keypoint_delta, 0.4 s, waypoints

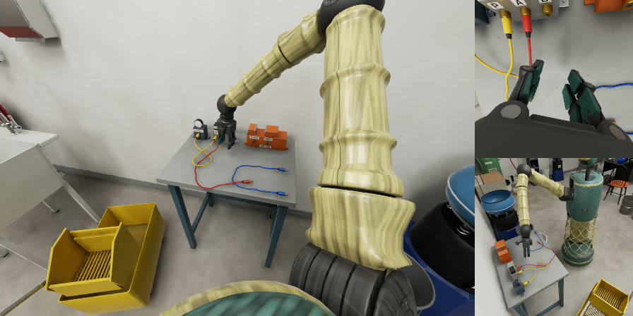R -58 523 778, -6 97 22, 83 17 -52, 47. Base. Head -40 39. Camera 628, 0 63 78, 100 0 0

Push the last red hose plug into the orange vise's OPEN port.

R534501428506489529487503497 B500500500
